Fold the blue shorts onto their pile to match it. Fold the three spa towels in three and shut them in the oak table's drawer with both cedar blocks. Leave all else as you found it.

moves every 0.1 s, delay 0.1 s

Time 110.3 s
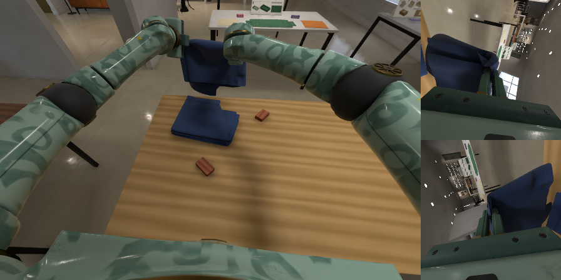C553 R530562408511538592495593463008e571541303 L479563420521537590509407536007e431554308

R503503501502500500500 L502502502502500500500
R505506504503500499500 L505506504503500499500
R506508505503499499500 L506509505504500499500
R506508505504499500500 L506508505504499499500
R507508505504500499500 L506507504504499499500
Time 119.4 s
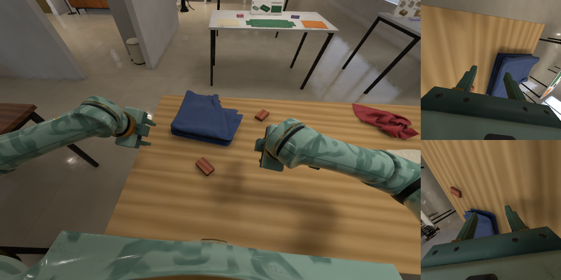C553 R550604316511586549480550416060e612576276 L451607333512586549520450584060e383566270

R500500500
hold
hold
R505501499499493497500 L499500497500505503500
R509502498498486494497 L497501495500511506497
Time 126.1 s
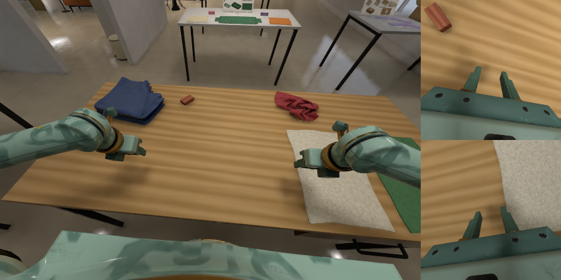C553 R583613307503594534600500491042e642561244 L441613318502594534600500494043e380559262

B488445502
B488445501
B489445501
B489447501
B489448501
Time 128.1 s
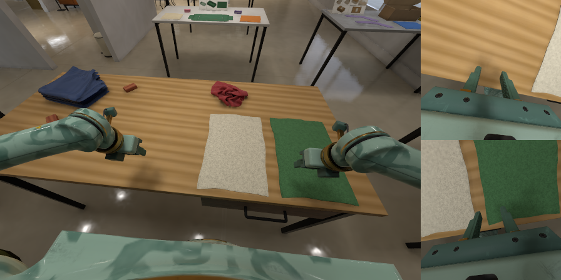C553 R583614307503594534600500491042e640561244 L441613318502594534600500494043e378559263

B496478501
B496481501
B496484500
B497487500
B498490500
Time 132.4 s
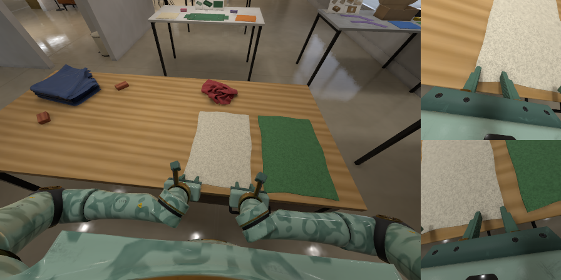C553 R537640301509573567599500487042e605600255 L486640307509573568599500487043e409597269

R501506501 L500507501
R501506501 L500506500
L500503500
R500501500
L500500500
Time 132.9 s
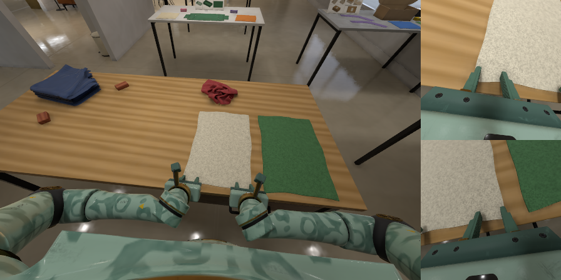C553 R538643301509573568599500487042e605600256 L486643308509573568599500487043e409597269

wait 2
R500501499 L500501500
L500502500
R500501500 L500502500
L500502499500500500497
R500501500 L500502499500500500509
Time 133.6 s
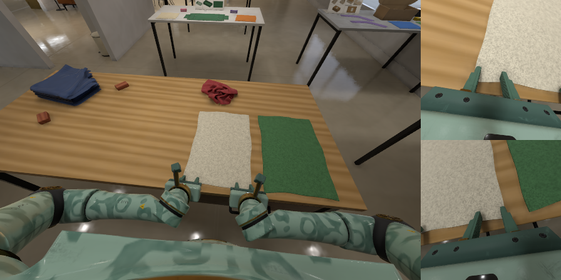C553 R538644301509573567599500487042e605600256 L486644308509573568599500487040e409597269

L500503500
L500503500500500500500
R500501500
L500502500
R500501500
R500502500
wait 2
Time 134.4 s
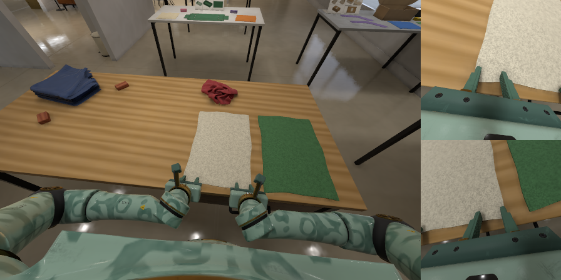C553 R538644301509573568599500487042e605600256 L486644308509572568599500487042e409598269

hold
hold
L500503500
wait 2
R499502500500500500495 L500503500499500500495
R498502500 L501502499
R498502500499500500495 L502502499499500500490
R498502500 L502503499
R498502500499500500494 L502503500500500500495
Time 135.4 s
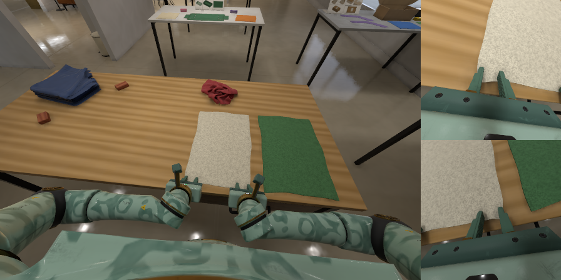C553 R537644301509573568599500487032e604600256 L486644308508573568599500487031e410598269

R498502500 L503502499
R498502500500500500495 L502502499499500500495
R498502500 L502503499
R498502500499500500494 L502503500499500500494
R497502500 L503503500
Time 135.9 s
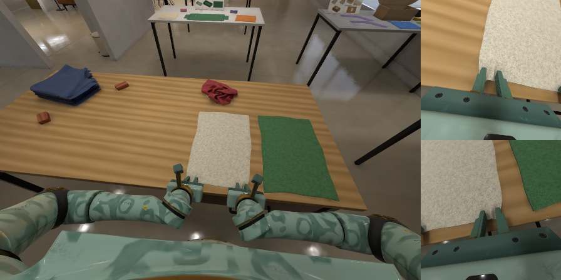C553 R536644301509573568599500487015e603601256 L488644307509573568599500487016e411599269

R497502500499500500495 L503503499499500500494
R497502500 L503502499
R498502500500500500497 L502503499499500500497
R498502500 L502503499
R498502500499500500495 L502502499
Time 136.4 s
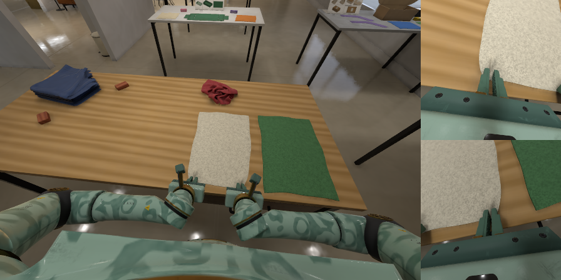C553 R534644302509573568599500487006e601601256 L489644307508573568599500487009e412599269

R498502500 L503503499
R498502500
L502502499
hold
hold
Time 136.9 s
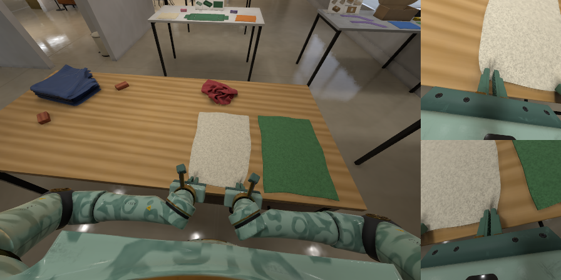C553 R534644302509573568599500487003e601602256 L490644307508573568599501487009e413600269

hold
L500503500
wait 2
R500499501495499501500 L501499501495500501500
R500495503490499501500 L501496503490500501500
R500492505488500501500 L501493505487500501500
R500491504488500501500 L500491505487500502500
R500491504488500502500 L501490504488501502500
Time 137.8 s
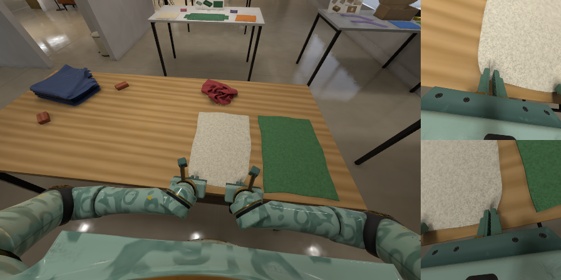C553 R534642303507582557599500487003e601600259 L490642309507582557599500488009e414598272

R501491504488500502500 L501491503488500501500
R501492504487500501500 L501492504487500502500
R501493504486500502500 L501493504485500502500
R501493504485500502500 L501493504485500502500
R501493504485500502500 L500493504485500502500
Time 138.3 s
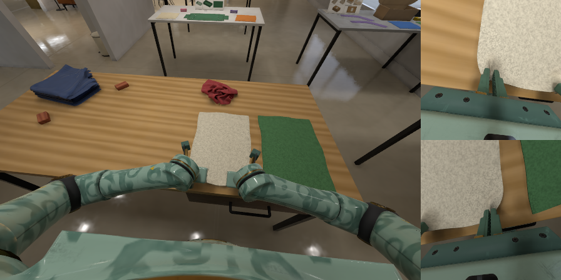C553 R534638305505592538599500488003e600598263 L490638311505592538599500487009e417596277

R500493504485500502500 L500492504485500503500
R500492504484500502500 L500492503484500503500
R501492504484500501500 L501492503484500502500
R501492503484500502500 L501492503484500502500
R501492503485501502500 L501492504485500502500
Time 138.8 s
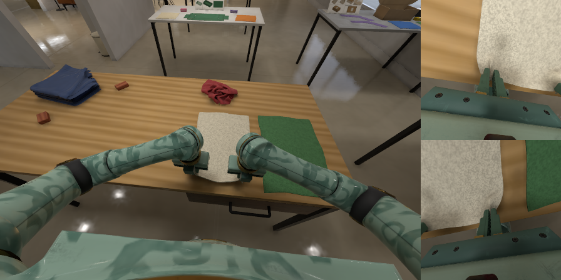C553 R534634307502599511599500488003e598593271 L490634313501599510599500487009e421591286

R500492503486501502500 L501492503486500502500
R500495502491500501500 L500494502491500501500
hold
hold
hold
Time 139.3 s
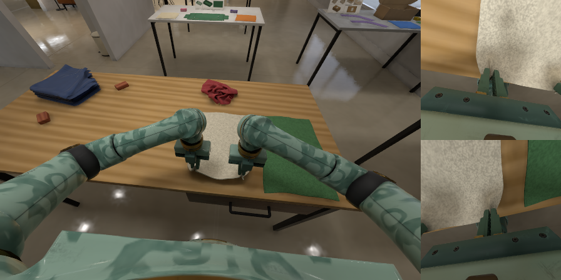C553 R534631308499600491599500487003e597588277 L491631314499600491599500487009e425585292

hold
R502499496497500500500 L498499496497501501500
R503497492494500501500 L496497493494501501500
R503496491493500501500 L495496492493500501500
R503497491493500501500 L494497492493500501500
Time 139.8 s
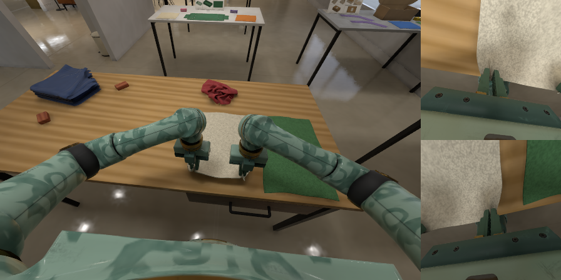C553 R535630306498599486599500487003e598586278 L489631312498599485599500487009e424584293

R503497491493500501500 L494498492493500501500
R504497491493500500500 L494497492494500501500
L496498495496500501500
R503500498 L497499499
R503501499500500499500 L498500501500501501495
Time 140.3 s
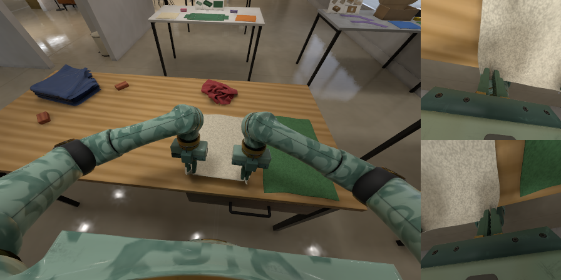C553 R536629303496597476599501487003e600585278 L488630309498597475599499487009e423582294

L498500501501501501495
hold
R503500500
hold
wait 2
B501500500
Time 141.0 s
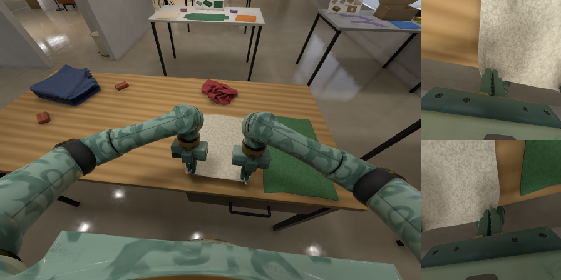C553 R536629303496597476599501487003e600585278 L488629309498597476599499487004e423582294

B504500500
B508499500
B513499500
B517499500
B520499500
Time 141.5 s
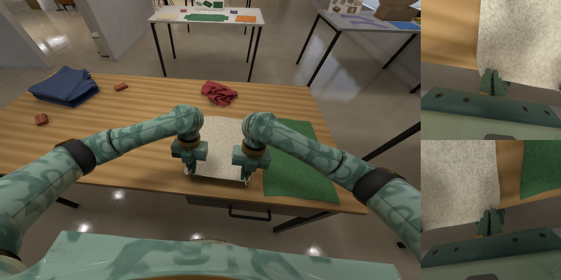C553 R536629303496597476599501487003e599585278 L488629309498597476599499487004e423582293

L496500501 B523499500
B525499500
B526498500
B527498500
B527499500
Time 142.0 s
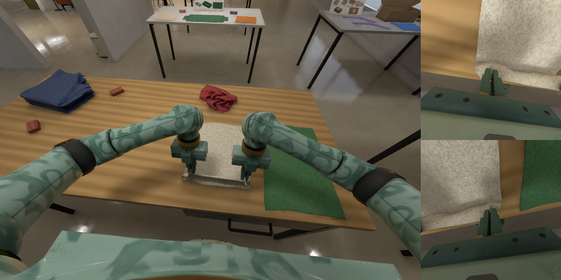C553 R536629303496597476599501487003e600585277 L488629309498597476599499487004e423582292

B525499500
B523498500
B521498500
B518499500
B514500500
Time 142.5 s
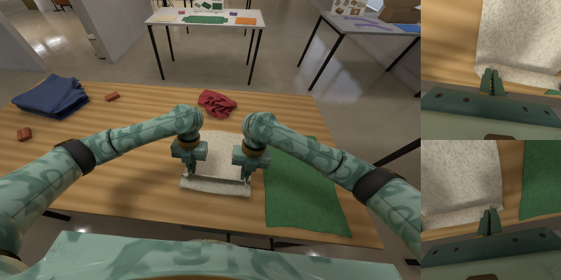C553 R536629303496597476599501487003e599585277 L488629309498597476599499487004e422582293

B510500500
B506500500
hold
hold
hold
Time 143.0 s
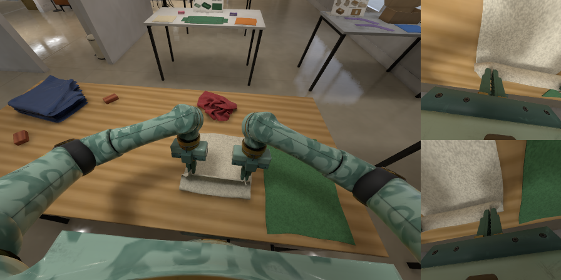C553 R536629303496597476599501487003e600585278 L488629309498597476599499487004e423582294

hold
hold
R500500500500500500500 L500500500500500500500
R500502501498500500500 L500502501498500500500
R502506504493500500500 L499506505494500502490
R503509508490500500500 L500508508491501503500
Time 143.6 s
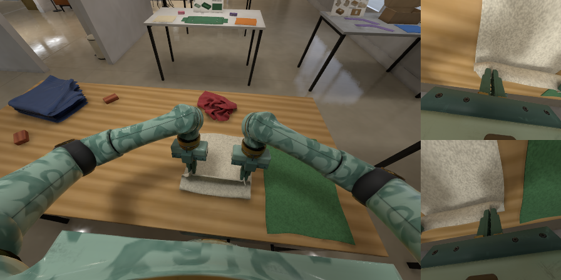C553 R535630303495596474599502487003e598585279 L488630309499596473599498488004e424582294

R503510509490499501500 L500509509490501502500
R502510509490499501500 L500510509490500502500
R502509508490500500500 L500509509490500502500
R502509508490500500500 L500509509490501503500
R502510509489499500500 L500509508490501503500
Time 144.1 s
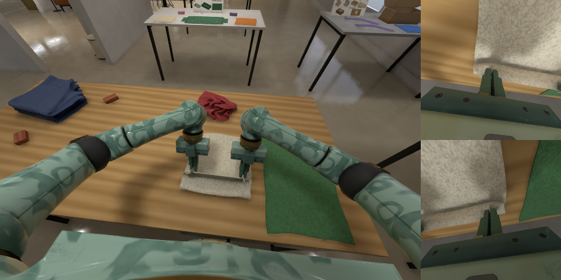C553 R536635307493589455599501486003e592585283 L489635313496589454599498488004e434581297

R503510509489499500500 L500509508490501502500
R502509509490499500500 L500509509490501502500
R502509509490500501500 L500510509490500502500
R503509509490500501500 L501510509490500503500
R502507507492499500500 L501507506492501502500
